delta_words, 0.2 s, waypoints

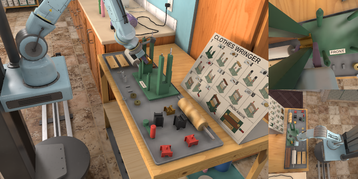R 63 543 1007, 54 82 19, 33 0 -94, 33. Base. Camera 644, 0 58 81, 100 -1 0

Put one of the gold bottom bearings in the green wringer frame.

R open 15 B500500500
